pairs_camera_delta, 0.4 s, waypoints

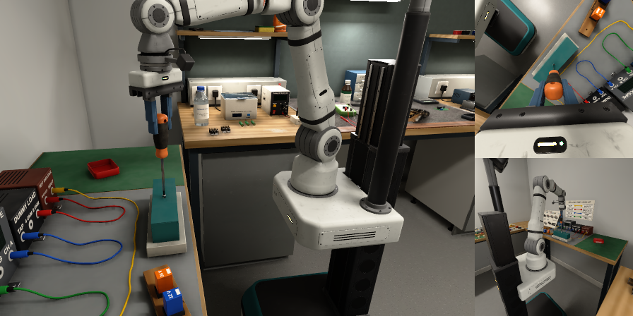R -171 -71 706, -3 92 39, -53 32 -79, 31. Base. Camera 481, 2 -92 -39

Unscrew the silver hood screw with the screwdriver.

position x=-1 y=-2 z=-1 rotation rx=+0.2 ry=+0.5 rz=+0.0 grip=-10
